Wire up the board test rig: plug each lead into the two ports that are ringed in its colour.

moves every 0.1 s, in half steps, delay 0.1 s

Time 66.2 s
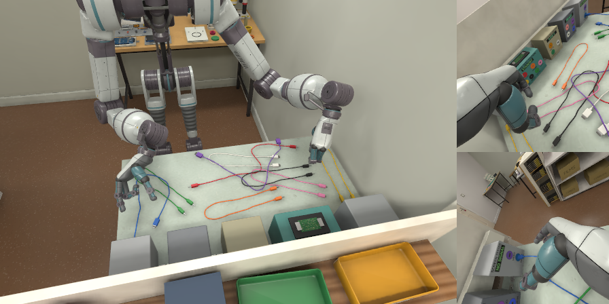C550 R429708364534543416409537483068t521496653i522613654m509555593e365717492 L589697412499600501522500597012t524465633i526419635m509446593e557695525

R529512515512480509500t500511500i501489491
R529512515512480509500t500510499i502490485
R530512516510480508500t501510494i503491484e488494487
R530512516510480508500t502511486i502491490e486494486
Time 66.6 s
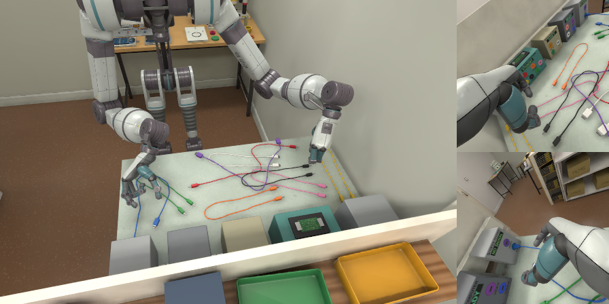C550 R436711368542552426410534473047t521509653i523597646m509555593e363716491 L589697412499600501522500597012t524465633i526419635m509446593e557695525

R529512515509480510500t502511481i501491495e489494485
R530512516510480512500t501509486i501490499e493496485
R529512515508480514500t501508493i501494500e493494485
R530512516508480514500t500509498i500495500e493494485
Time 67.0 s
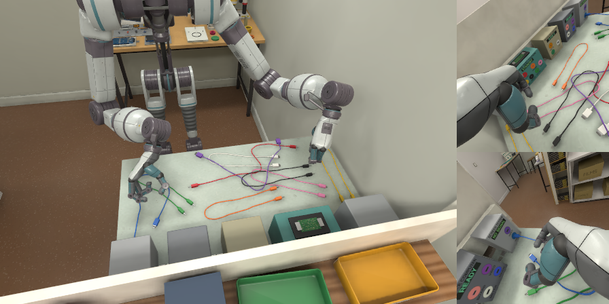C550 R442714372547560435412530463027t524523635i525586635m509555593e361715488 L589697412499600501522500597012t524465633i526419635m509446593e557695525

R530512516506480513500t500509499i500497500e491494484
R530514516506480513500
R530516516506478513500t500502500
R529514515505478515500t500501500
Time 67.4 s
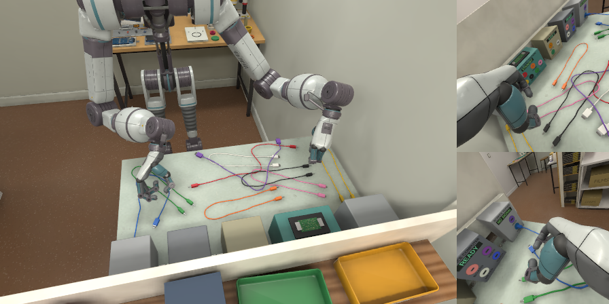C550 R448717375549567445415523453014t524533633i526581635m509555593e360714485 L589697412499600501522500597012t524465633i526419635m509446593e557695525

R529516515505478515500t500501500
R529516515503480516500t500499500i500499500
R530518516501478515500t501503498i501495498m500499498e490492481
R529520515501478515500t501500500i500499500m500499500e486492480
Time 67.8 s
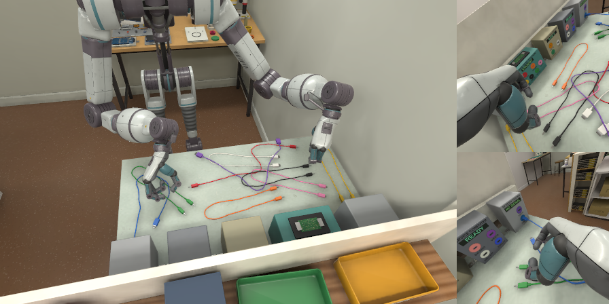C550 R454720379549574454421516441013t524534633i526580635m509555593e359713482 L589697412499600501522500597012t524465633i526419635m509446593e557694525

R527520514499478515500t500504499i500497499m500500499e486492480
R527522514498478516500t500501501i500503501m500500501e489492483
R527522514496478516500
R527526514497478514500
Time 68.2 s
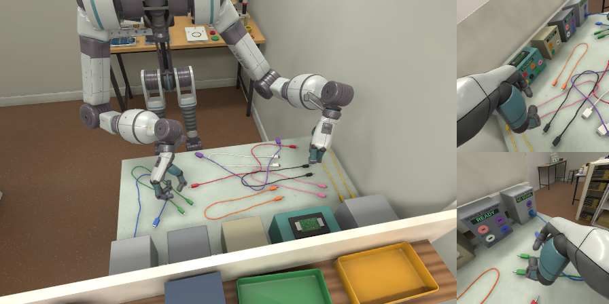C550 R459725382547579461429507429009t524537633i526578635m509554592e357711478 L589697412499600501522500597012t524465633i526419635m509446593e557695525

R525530514498484510500
R521528512498490506500
R516518508
R507510505
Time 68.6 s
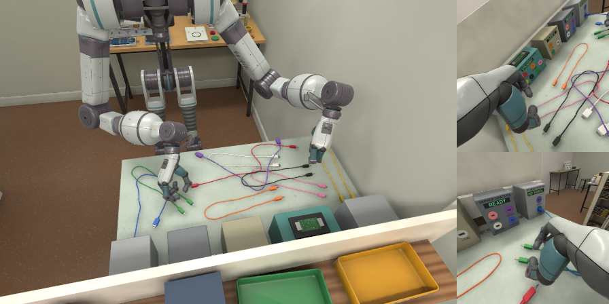C550 R465730385545582464438500422010t524537633i526580635m509554593e356711477 L589697412499600501522500597012t524465633i526419635m509446593e557695525

R502502501500500500500
hold
hold
hold
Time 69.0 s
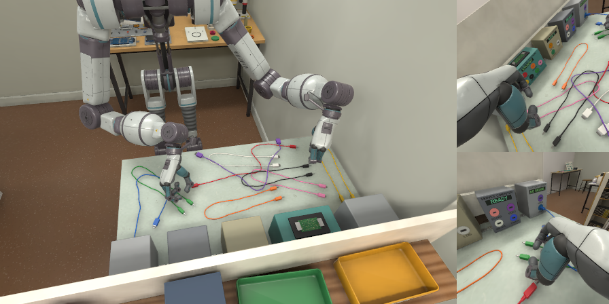C550 R465731385545582464438500421010t524537633i526580635m509554593e357711477 L589697412499600500522500597012t524465633i526419635m509446593e557695525

R511502493
R522504487500498500500
R532506478e527498478
R535508475e531496475
R537510475500498500500
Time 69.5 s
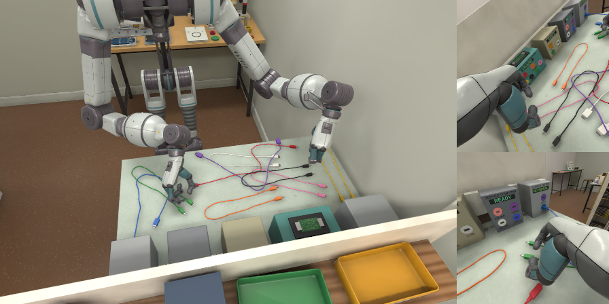C550 R469732383545582465439500421010t524537633i526580635m509554593e360711475 L589697412499600500522500597012t524465633i526419635m509446593e557695525

R536512477
R530516481
R523518485
R514520490
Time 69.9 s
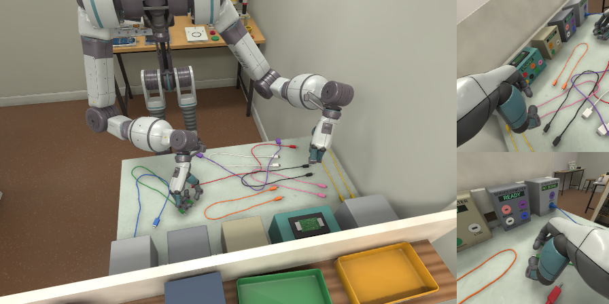C550 R476735378545582465439500420010t524537633i526580635m509554593e367711472 L589697412499600501522500597012t524465633i526419635m509446593e557694525

R504518495
R495512502
R489510507
R483510511
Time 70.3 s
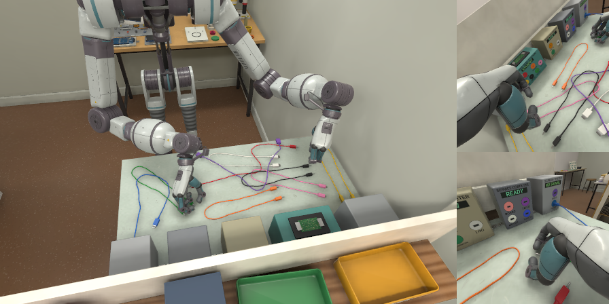C550 R478737377546582465440500420010t524537633i526580635m509554591e369711472 L589697412499600500522500597012t524465633i526419635m509446593e557694525

R479510511m500501503e474500507
R475510514
R474510514
R475510514m499501503
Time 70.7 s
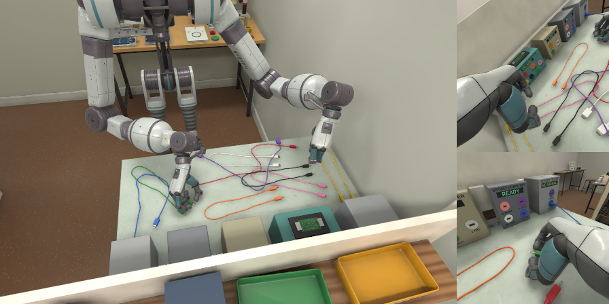C550 R474737379545582465440499420010t524536633i526580635m509554591e365711473 L590697412498600500522500597012t524465633i526419635m509446593e557694525

R479504509
R489506507t498499500
R495508502i499500500m500500499
Rt497499500
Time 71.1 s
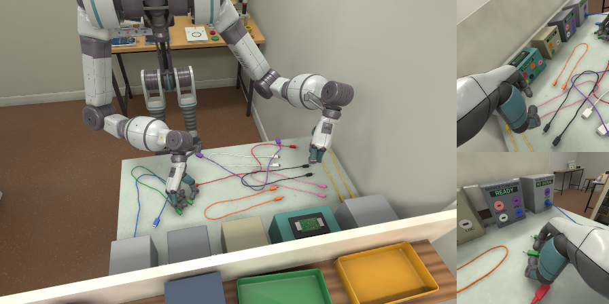C550 R471738381546582465439500420011t526537633i526580635m508555594e361711475 L589697412499600500522500597012t524465633i526419635m509446593e557694525

Rt497499501
Rt498501501i500499501
Rt498504501i500496501
hold
Ri500495500
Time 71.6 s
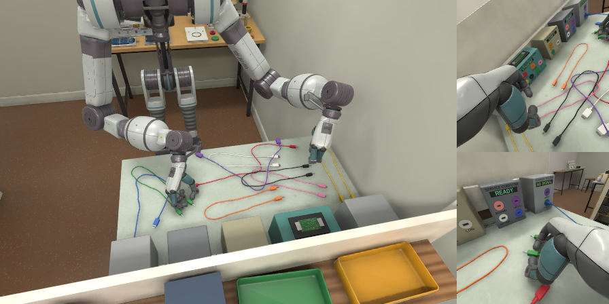C550 R471738381546582465439500420010t526537633i526579635m508555593e361711475 L589697412499600500522500597012t524465633i526419635m509446593e557694525

Rt499503500i501495500
Ri501495500
Rt498503500i501495500
Rt498503500i500495500
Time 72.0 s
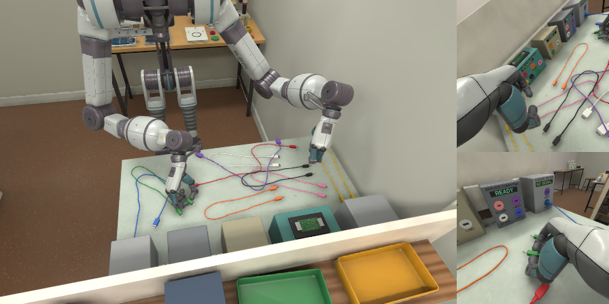C550 R471738382546582465439500420004t526540633i527573636m508555593e361711475 L589697412499600500522500597012t524465633i526419635m509446593e557694525

Rt498504500i500495500
Rt498501499i500499499
Rt499503498i501497497m500500497
Rt499506497i501495496m500499496
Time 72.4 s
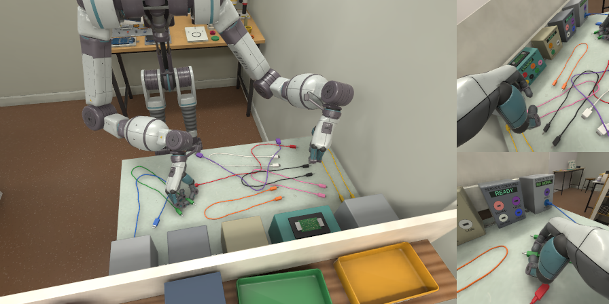C550 R471738382546582465439500420001t526541633i527570636m508555593e361711475 L589697412499600500522500597012t524465633i526419635m509446593e557694525

hold
Rt499506498i501494497m500500496
Ri501494498m501500496
Rm501500496
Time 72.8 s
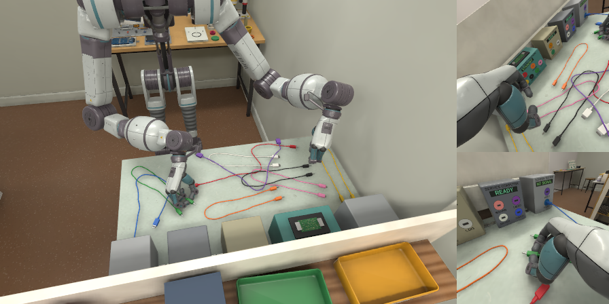C550 R471738382546582465439500420000t526542632i527570635m508554589e361711475 L589697412499600500522500597012t524465633i526419635m509446593e557694525

Rm500500496
hold
R497498501t500512496i502490495m500500496
R497482501t501519492i504483490m500501497
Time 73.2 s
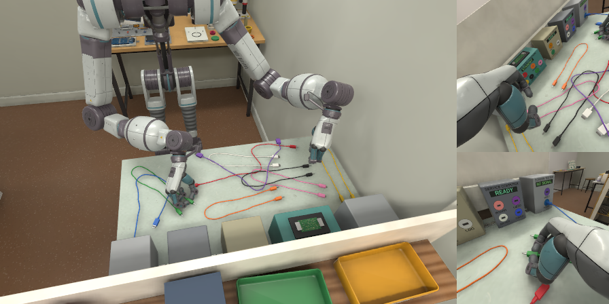C550 R471738381546582465439500420000t526542632i527569635m509554584e361711475 L589697412499600500522500597012t524465633i526419635m509446593e557694525

R497462501t502520490i504481488m500501497e496496488
R496446500t502518491i504482489m500501497e496492483
R491438501t501514494i503485492m500500497e494492483
R484426503t501510496i502489494m500501497e494492483
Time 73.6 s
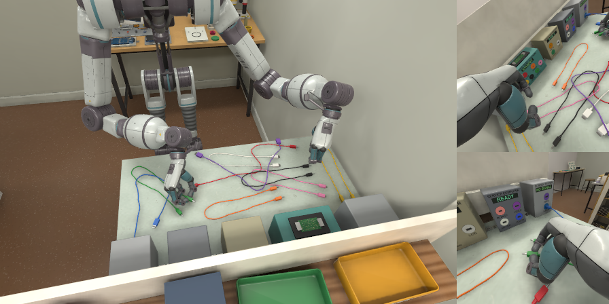C550 R470732382546582465439500420000t525543633i527570636m509555580e361711474 L589697412499600500522500597012t524465633i526419635m509446593e557695525

R478414502503498499500m500501499e489490479
R471404502t501511495i502488493e486488475
R467394503505496498500t502513494i503486492m500500501e485484471
R466392504505496498500t502515493i504484491e487482467
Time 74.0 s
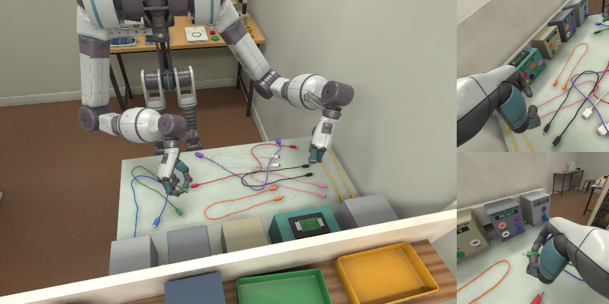C550 R466715382547582466440501420000t525543633i527570636m509556578e358709470 L590697412498600500522500597012t524465633i526419635m509446593e557695525

R463386503506496496500t502517491i504482489e489480462
R462388505506496496500t502520490i504481488e494478459
R462388505506494496500t503522489i505479486e497478456
R463388503506494496500e503474452
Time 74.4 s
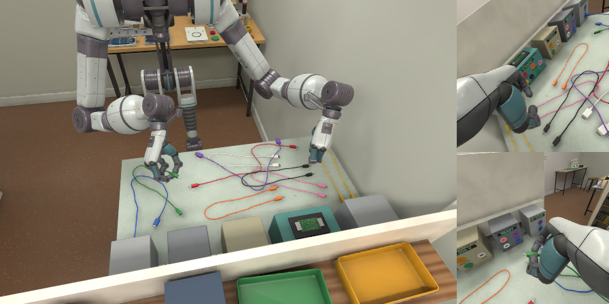C550 R459693383550581470442505418000t525543633i527569636m509556578e356705463 L589697412498600501522500597012t524465633i526419635m509446593e557695525

R463388503508494496500e509472448
R464386504508496496500e515468444
R471400502505496498500e518468445
R480422501504496500500e519474456
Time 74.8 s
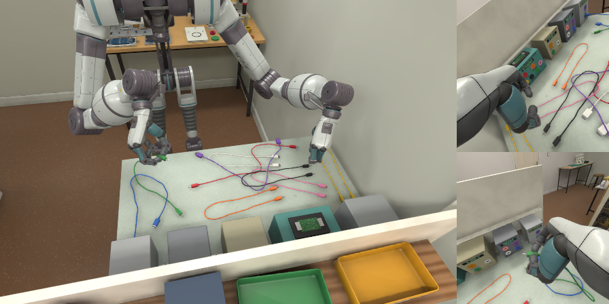C550 R451670384553581476446511417000t525543633i527570636m509556578e357700453 L589697412499600500522500597012t524465633i526419635m509446593e557694525

R487442501504496500500e518480464
R489444500503498497500t502518491i504482488e492462452
R487442500503498497500t502514493i503485491m500500498e435416418
R483426500503496497500t502510495i503488493e398366391
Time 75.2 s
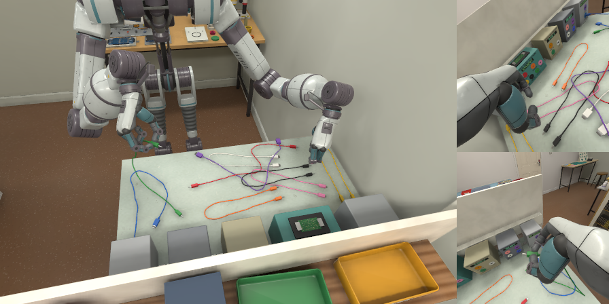C550 R448656385555581479448514416000t525543633i527570636m509556578e359694444 L590697412499600501522500597012t524465633i526419635m509446593e557694525

R478414500505496498500t502512494i502487492m500500499e399348394
R478402500506496496500t502514493i501485490m500500501e423350409
R482390502506494496500t502517492i501483489e441356423
R487382501508494496500t503519490i504481488e454358434
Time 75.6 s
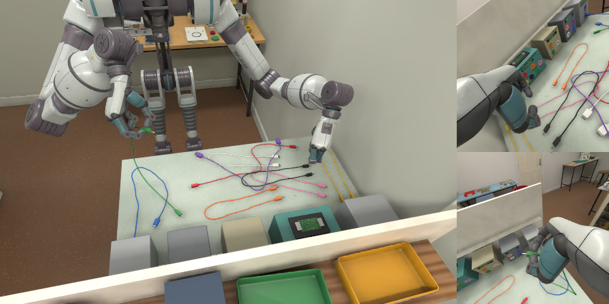C550 R445640385557580481450516415000t525543633i527569636m509556577e341667424 L589697412499600500522500597012t524465633i526419635m509446593e557694525

R487380500508494496500t503521488i505480486e459354444 L502500501
R490378498508494495500i504479486e457348456
R492382499508494495500e454348468
R494378498507494494500e459346478
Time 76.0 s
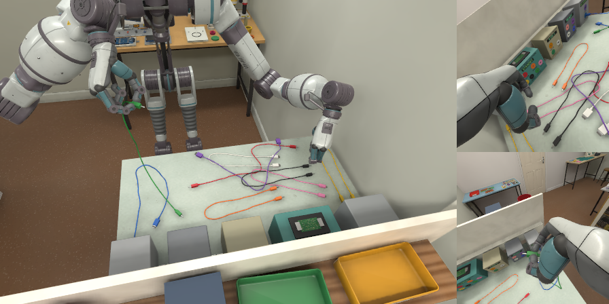C550 R442617385559579487453521414000t525543633i527569636m509556578e332638413 L590697412499600501522500597012t524465633i526419635m509446593e557695525

R498380499506494496500e461348490
R505382498506494496500e467350496
R510378497506494496500e475350504
R519384494507494494500e486358510
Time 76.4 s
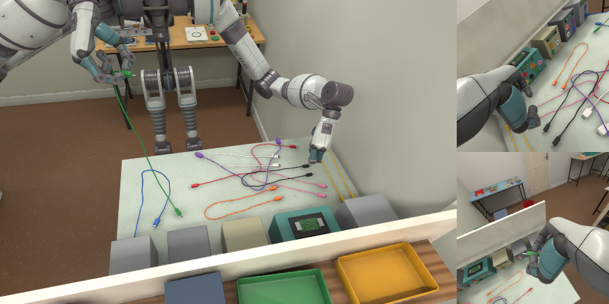C550 R442593386562578492457525413000t525543633i527569636m509556578e325607410 L590697412499600500522500597012t524465633i526419635m509446593e557694525

R531384492507494494500e500362513
R547396490507494494500e527388502
R562412487504496495500e557422485
R578442484504496495500e576456473
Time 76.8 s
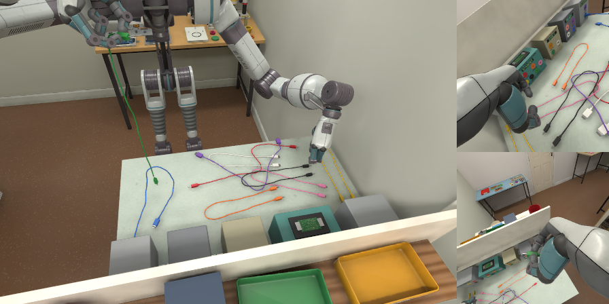C550 R448570385565576498461531413000t525543633i527569636m509556578e326580411 L589697412499600500522500597012t524465633i526419635m509446593e557694525

R583464484504496495500e576472473
R578486486e566484478
R564500490
R547498494499500497500
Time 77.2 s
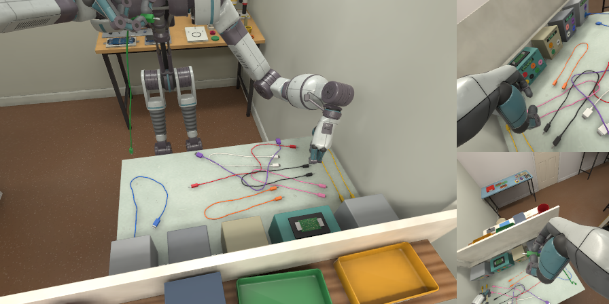C550 R464562382566575502464535413000t525543633i527569636m509556578e341574406 L590698412499600501522500597012t524465633i526419635m509446593e557695525

R534502496t503521489i504480486
R520502497t503517491i504483489
R511502498t502513494i502487492m500500498
Rt502510496i502490494m500500499
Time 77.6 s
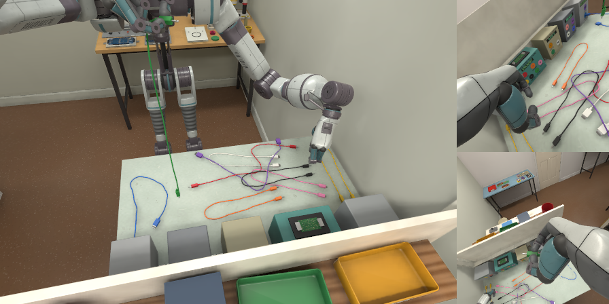C550 R471562381567574502464535413000t525543633i527569636m509556578e347573404 L590697412499600501522500597012t524465633i526419635m509446593e557695525

R501500498
Rm500500501
hold
hold
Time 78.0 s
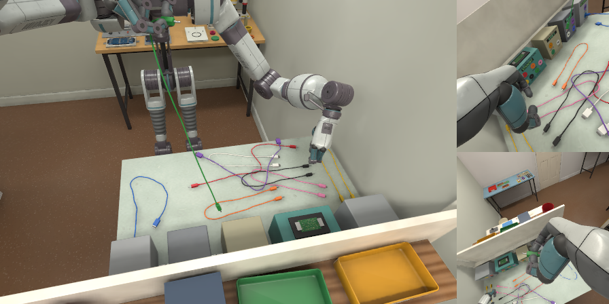C550 R472562381567574502464535413000t525542633i527569636m509556577e348573404 L590697412499600500522500597012t524465633i526419635m509446593e557695525

hold
hold
hold
hold
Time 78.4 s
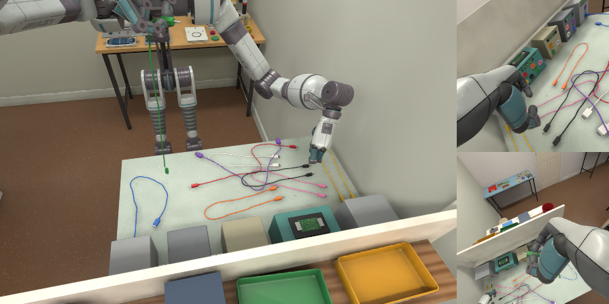C550 R472562381567574502464535413000t525542633i527569636m509556578e348573404 L590697412499600500522500597012t524465633i526419635m509446593e557695525

hold
hold
hold
hold
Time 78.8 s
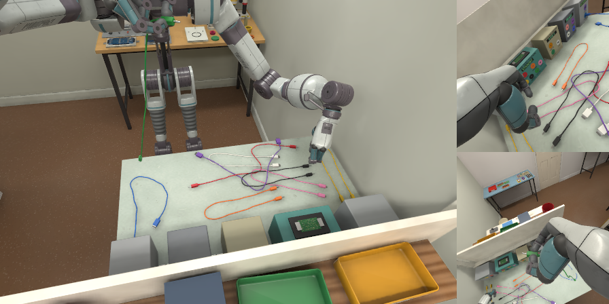C550 R472562381567574502464535413000t526542633i527569636m509556578e348573404 L590697412499600500522500597012t524465633i526419635m509446593e557695525

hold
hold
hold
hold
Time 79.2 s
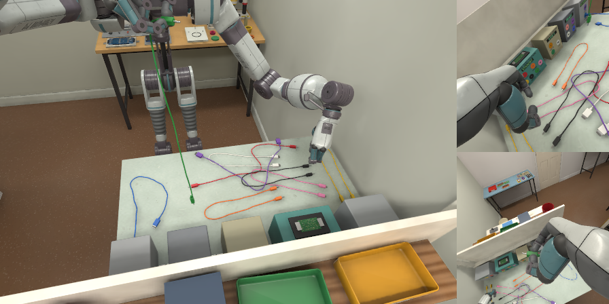C550 R472562381567574502464535413000t526542633i527569636m509556578e348573404 L590697412499600500522500597012t524465633i526419635m509446593e557695525

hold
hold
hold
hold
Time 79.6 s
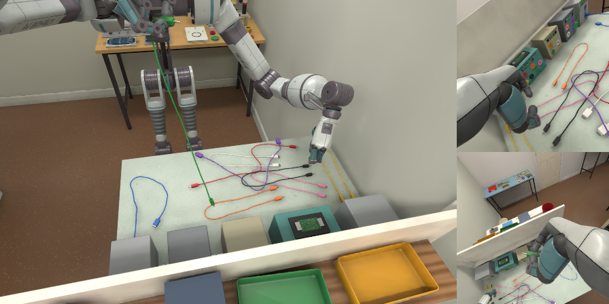C550 R472562381567574502464535413000t526542633i527569636m509556578e348573404 L590697412499600500522500597012t524465633i526419635m509446593e557695525

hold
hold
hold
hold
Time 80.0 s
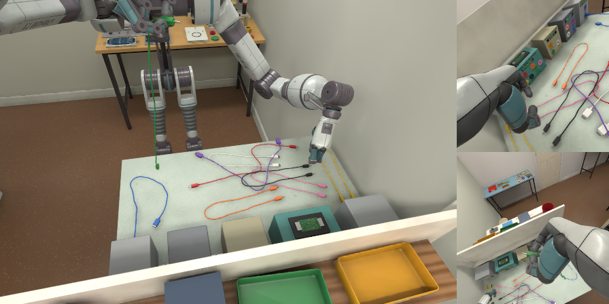C550 R472562381567574502464535413000t526542633i527569636m509556578e348573404 L590697412499600500522500597012t524465633i526419635m509446593e557695525

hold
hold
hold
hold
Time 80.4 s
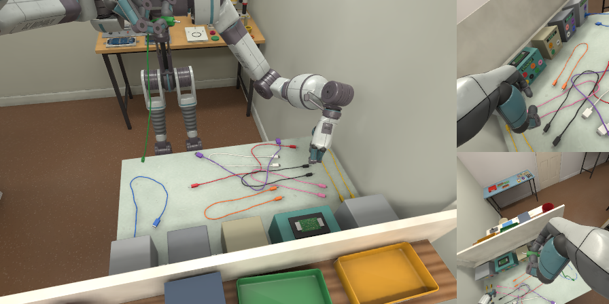C550 R472562381567574502464535413000t526542633i527569636m509556578e348573404 L590697412499600500522500597012t524465633i526419635m509446593e557695525

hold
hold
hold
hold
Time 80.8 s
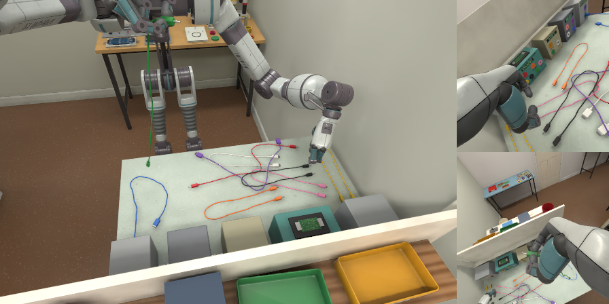C550 R472562381567574502464535413000t526542633i527569636m509556578e348573404 L590697412499600500522500597012t524465633i526419635m509446593e557695525

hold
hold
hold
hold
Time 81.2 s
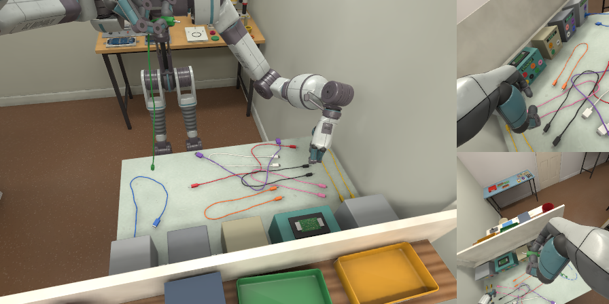C550 R472562381567574502464535413000t526542633i527569636m509556578e348573404 L590697412499600500522500597012t524465633i526419635m509446593e557695525

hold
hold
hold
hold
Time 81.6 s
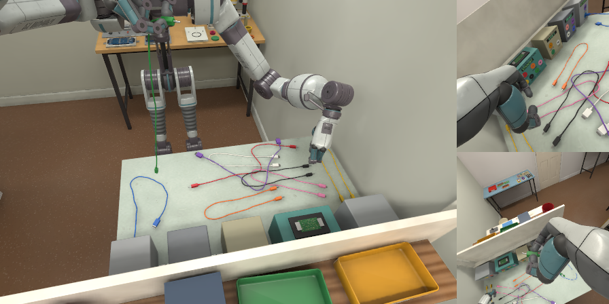C550 R472562381567574502464535413000t526542633i527569636m509556578e348573404 L590697412499600500522500597012t524465633i526419635m509446593e557695525

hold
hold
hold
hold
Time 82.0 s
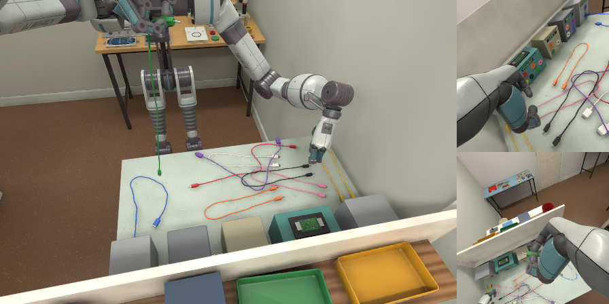C550 R472562381567574502464535413000t526542633i527569636m509556578e348573404 L590697412499600500522500597012t524465633i526419635m509446593e557695525

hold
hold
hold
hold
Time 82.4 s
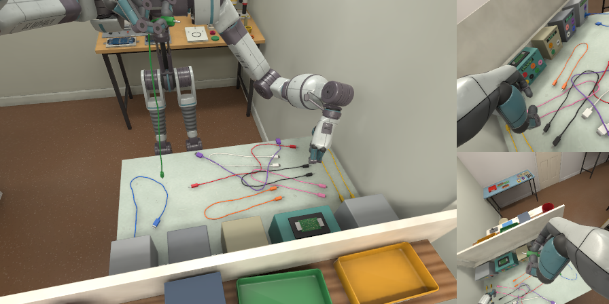C550 R472562381567574502464535413000t526542633i527569636m509556578e348573404 L590697412499600500522500597012t524465633i526419635m509446593e557695525

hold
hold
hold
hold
